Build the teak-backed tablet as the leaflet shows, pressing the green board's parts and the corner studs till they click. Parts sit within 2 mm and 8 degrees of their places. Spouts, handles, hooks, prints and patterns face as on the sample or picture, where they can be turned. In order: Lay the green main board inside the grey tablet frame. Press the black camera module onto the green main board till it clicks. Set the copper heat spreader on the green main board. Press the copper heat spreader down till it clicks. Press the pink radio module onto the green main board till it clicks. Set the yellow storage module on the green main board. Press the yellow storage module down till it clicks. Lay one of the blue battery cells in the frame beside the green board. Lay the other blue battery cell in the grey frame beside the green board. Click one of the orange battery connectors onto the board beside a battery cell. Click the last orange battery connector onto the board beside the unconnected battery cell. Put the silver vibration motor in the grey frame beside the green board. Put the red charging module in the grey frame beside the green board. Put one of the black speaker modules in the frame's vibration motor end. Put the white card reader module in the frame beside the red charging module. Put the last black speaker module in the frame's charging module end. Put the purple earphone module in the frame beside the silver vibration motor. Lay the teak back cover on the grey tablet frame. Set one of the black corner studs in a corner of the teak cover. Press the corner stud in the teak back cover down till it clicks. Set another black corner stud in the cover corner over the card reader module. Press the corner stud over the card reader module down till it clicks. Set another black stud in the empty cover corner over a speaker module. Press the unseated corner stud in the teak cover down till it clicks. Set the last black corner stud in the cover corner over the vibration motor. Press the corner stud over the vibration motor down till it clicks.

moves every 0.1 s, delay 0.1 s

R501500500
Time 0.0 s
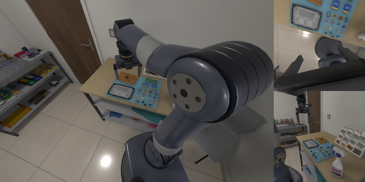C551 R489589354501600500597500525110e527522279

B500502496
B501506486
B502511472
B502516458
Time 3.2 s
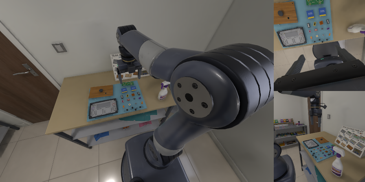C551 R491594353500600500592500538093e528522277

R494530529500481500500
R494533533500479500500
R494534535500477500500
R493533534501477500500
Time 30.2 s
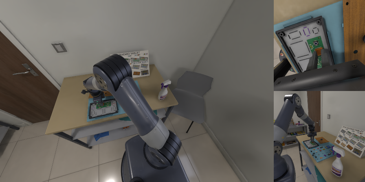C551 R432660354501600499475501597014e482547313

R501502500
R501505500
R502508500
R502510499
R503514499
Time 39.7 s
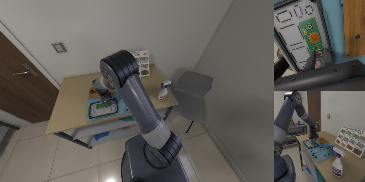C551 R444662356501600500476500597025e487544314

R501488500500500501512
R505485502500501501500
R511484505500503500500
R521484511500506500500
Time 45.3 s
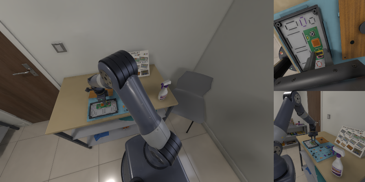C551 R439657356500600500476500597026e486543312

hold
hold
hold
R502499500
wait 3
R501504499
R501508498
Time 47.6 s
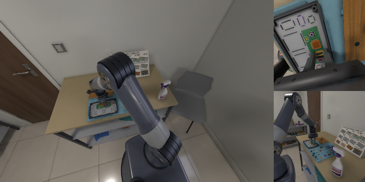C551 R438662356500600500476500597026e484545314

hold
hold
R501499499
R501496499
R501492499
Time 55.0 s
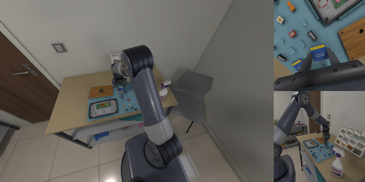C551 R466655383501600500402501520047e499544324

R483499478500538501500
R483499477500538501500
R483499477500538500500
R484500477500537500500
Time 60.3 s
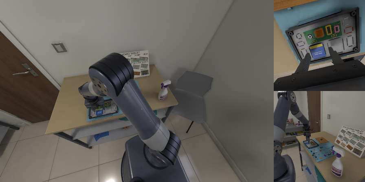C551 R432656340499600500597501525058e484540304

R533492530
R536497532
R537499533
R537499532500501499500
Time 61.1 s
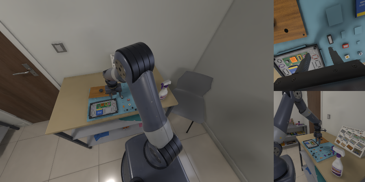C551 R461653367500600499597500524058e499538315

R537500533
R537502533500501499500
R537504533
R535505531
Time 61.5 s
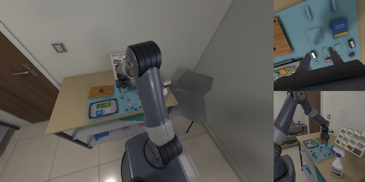C551 R477653381500600500598500522058e506540323

R532506528
R525505523
R518503515500501500500
R511502508
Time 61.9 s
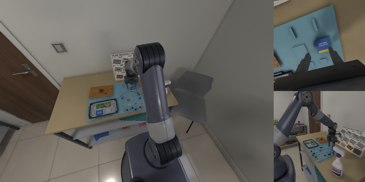C551 R490656393500600499598500522058e511545330

hold
hold
hold
hold
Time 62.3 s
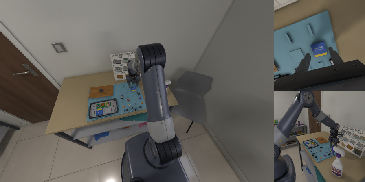C551 R493656396500600499598500521058e512546332

hold
R500499499
hold
R500499499
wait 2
R501504499
R501509499501500500500
R501512499
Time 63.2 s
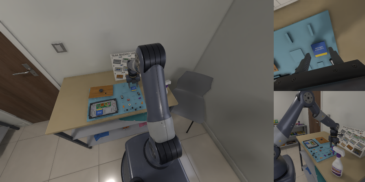C551 R493657396500600499598500521058e512546332

R500510499
R500507500
R500504500500500500484
hold
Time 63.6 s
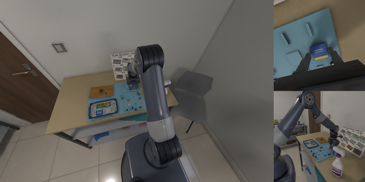C551 R493662395500600500598500521058e511548334

R501500499
hold
R501499499
R501494500
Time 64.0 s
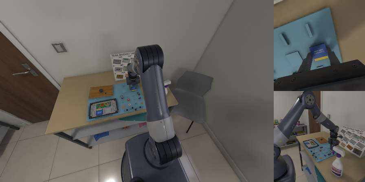C551 R493662395500600500598500521047e511548334

R500489499500500500494
R498487497500496500500
R496489494500491500500
R491490489500483500500
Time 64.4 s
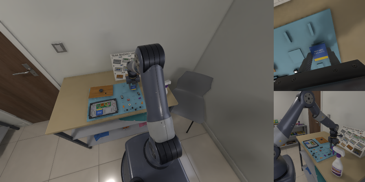C551 R492658395500600500597500525047e511546332

R487491484500474500500
R484494480500468500500
R482497478500464500500
R480499477500462500500
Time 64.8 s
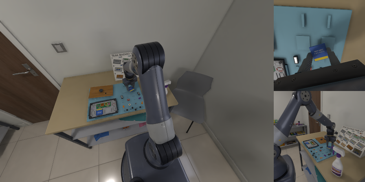C551 R485655387501600500575500567047e508542326

R480500476500462500500
R481499477500461500500
R482499477500462500500
R481499477500462500500
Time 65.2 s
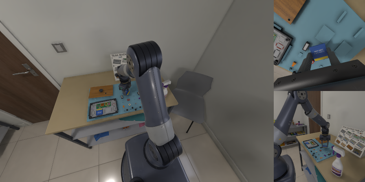C551 R478655378501600500532500595047e506540322

R480499477500462501500
R481500477499462500500
R481499477499462500500
R481499477500462500500
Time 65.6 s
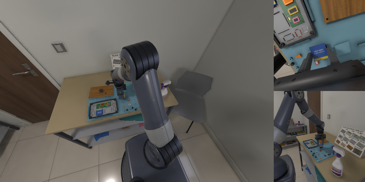C551 R469655368501600500475500597047e502538317

R481499477500462501500
R481499477500462500500
R481499477500462500500
R481500478500462500500
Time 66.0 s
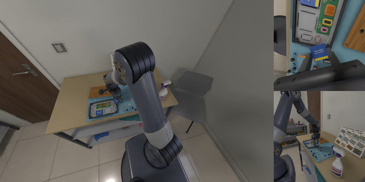C551 R459655357501600500422501562047e497537311

R481501477500462500500
R481502477500462500500
R482502478499463501500
R483502480499466501500
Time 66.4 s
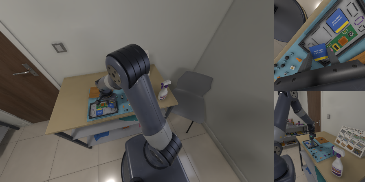C551 R451656349501600500401501517047e494537308

R486502482500470500500
R490502487500479500500
R494501493500487500500
R498500497
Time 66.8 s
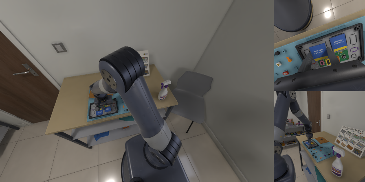C551 R445657342501600500403501477047e490537305

hold
R501499500500500501500
R501499500
R501499500500500500500
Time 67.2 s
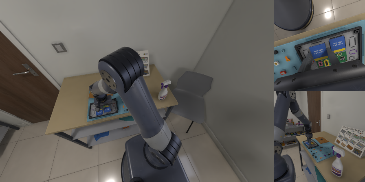C551 R445657342500600500403500475047e490537305

R501500500
R501504500
R502507499
R502509499
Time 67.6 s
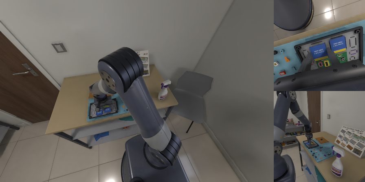C551 R445659342501600500403501475047e490538306

R501508500
R501506500
R501504500
R501503500
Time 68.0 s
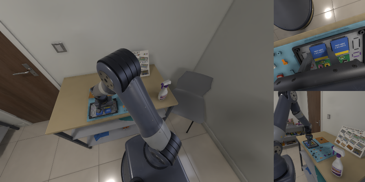C551 R445662342501600500403501475047e488539307

hold
hold
R501499500
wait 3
R501499500500500500510
R501499500500500500507
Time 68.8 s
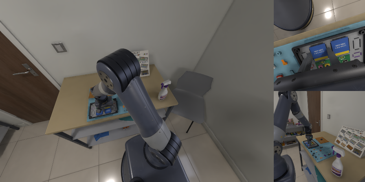C551 R445662342501600500403501475047e488539307

hold
hold
R501498499
R501493499
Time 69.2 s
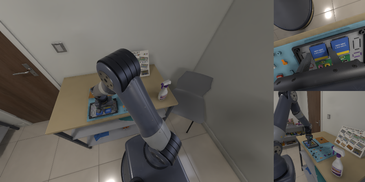C551 R445662342501600500403501475054e488539307

R503488500500500500469
R507484501
R514483504
R524485507
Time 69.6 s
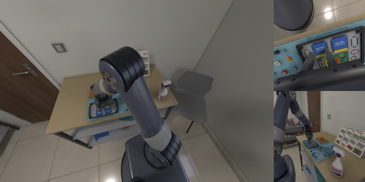C551 R447657342501600500403501475032e491537305

R534490509
R540497511
R543503512
R540505511
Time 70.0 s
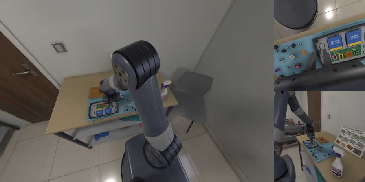C551 R462654346500600500403500475023e499533304

R532505509
R522504506
R513503503
hold
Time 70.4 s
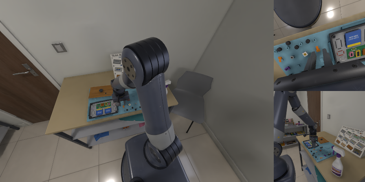C551 R474656350500600500403500475023e505532307

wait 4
R501500500
hold
hold
R501504500
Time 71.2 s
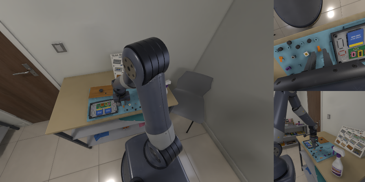C551 R474657350501600500403501475023e505532307

R501509500
R501511500
R501509499
R501507499
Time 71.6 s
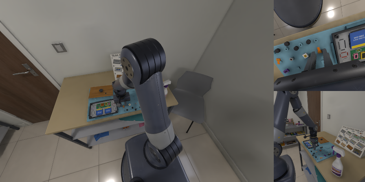C551 R475660350501600500403501475023e504533309

R500505500
hold
hold
R501499499500500500477
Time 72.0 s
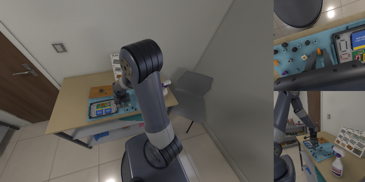C551 R474662350501600500403501475023e503534310

hold
R501500500
R501500500
R501499500
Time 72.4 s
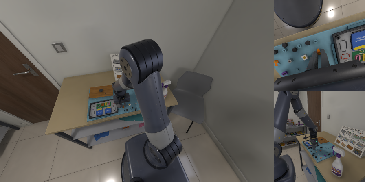C551 R474662350501600500403501475012e503534310

R501495500
R500490500
R496488499
R489489500
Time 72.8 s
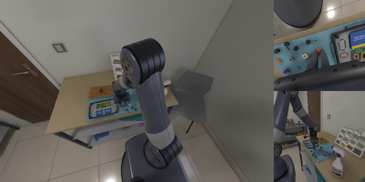C551 R474659350501600500403501475011e504533308

R478491500
R468493500
R461497500
R456499500
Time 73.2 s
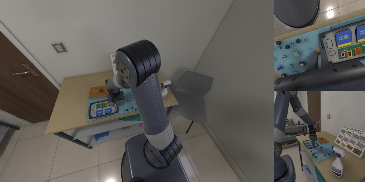C551 R463656350501600500403501475011e501534308

R458501500
R464502500
R475501500
R485500500
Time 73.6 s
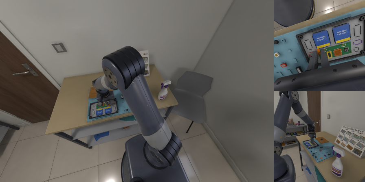C551 R445657350501600500403501475011e490540309

R494500500500500501500
hold
hold
hold
hold
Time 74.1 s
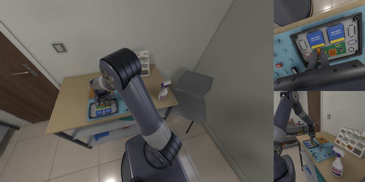C551 R443657351501600500403501475011e489540310

hold
hold
R502499500
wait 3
R501503499
R501507499
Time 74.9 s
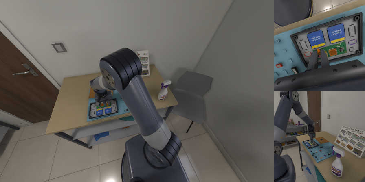C551 R443657351501600500403501475011e489540310

R501509499500501500500
R500509499
R500507499
R501505500
